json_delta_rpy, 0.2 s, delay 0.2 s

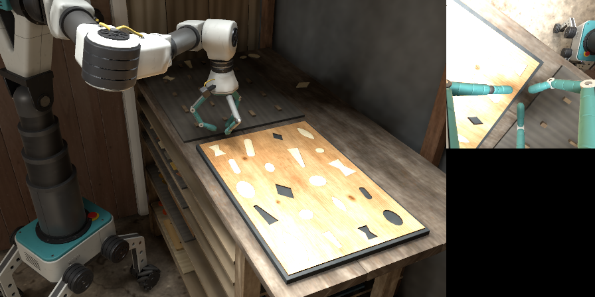R 228 -553 29, -1 -3 -100, 44 90 -3, 34, tips 0 -24 167, 21 11 167, -20 12 168. Base. Camera -651 -1197 716, 67 49 -56, 59 -81 0

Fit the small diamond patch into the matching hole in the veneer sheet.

{"arm": {"position": {"x": 40.1, "y": 40.1, "z": 0.4}, "rotation": {"roll": -0.1, "pitch": 0.2, "yaw": 3.6}, "grip": 0.20}}
